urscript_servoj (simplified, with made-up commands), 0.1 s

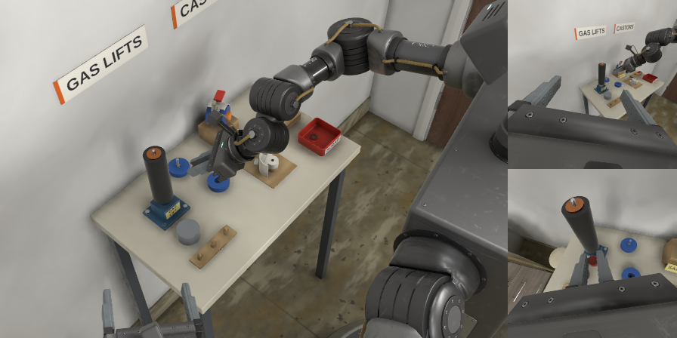R joints 73 11 -86 95 -51 -56 -55, 622 43 183, 71 30 -64, 39 -92 0, 17. L joints -32 60 52 131 -42 15 -119, 426 400 368, 75 -64 -20, -67 -70 -26, 110. Torso joints 736. Camera 64 642 1179, 35 -52 -78, -84 -55 -1
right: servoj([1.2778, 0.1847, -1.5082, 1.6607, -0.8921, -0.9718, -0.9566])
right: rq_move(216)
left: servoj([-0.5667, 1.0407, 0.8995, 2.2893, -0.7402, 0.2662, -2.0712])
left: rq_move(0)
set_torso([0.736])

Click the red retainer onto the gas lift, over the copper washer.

right: servoj([1.3649, 0.1383, -1.4125, 1.5789, -1.0275, -0.8658, -0.9340])
right: rq_move(254)
left: servoj([-0.5663, 1.0416, 0.8984, 2.2887, -0.7400, 0.2655, -2.0711])
